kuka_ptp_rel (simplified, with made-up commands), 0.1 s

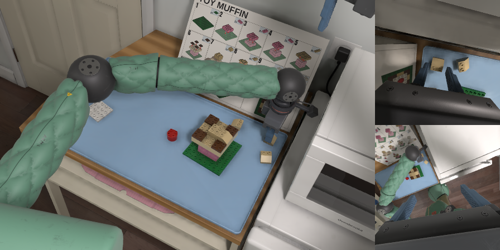R joints 3 137 29 94 143 -109 54, 519 -429 581, 0 0 -100, -48 -88 0, 110. L joints 100 -10 -95 72 101 -87 -28, 705 -384 45, 0 0 -100, -94 35 0, 42. Torso joints 446. Camera -105 -216 1079, 60 6 -79, 17 -98 5

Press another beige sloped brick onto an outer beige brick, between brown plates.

L: PTP_REL {A1 -0.25, A2 -0.03, A3 -0.11, A4 0.01, A5 -0.22, A6 0.15, A7 0.04}
